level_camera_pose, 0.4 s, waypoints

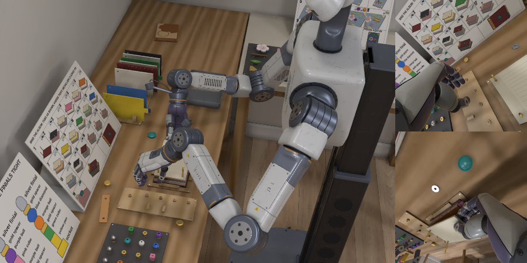R -21 1264 1373, -4 27 -96, 0 96 27, 5, tips 16 36 124, 21 58 126, 4 55 124, -12 55 122, -27 55 110. L -70 1230 1170, 0 100 0, 99 0 -17, 31, tips 15 -24 125, 21 -70 126, 4 -70 126, -12 -70 122, -28 -72 110. Base. Camera 1325, 4 66 75, 100 -6 0
R495816593496527404500596527005t500500500i500500500m500500500r500500500l500500500 L483807542500600500599500483031t500500500i500500500m500500500r500500500l500500500 B500500500

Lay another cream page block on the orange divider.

R496813603497529404504596529010t500500499i500502500m500506501l500502500 L482807542500600500599500483031i500501500
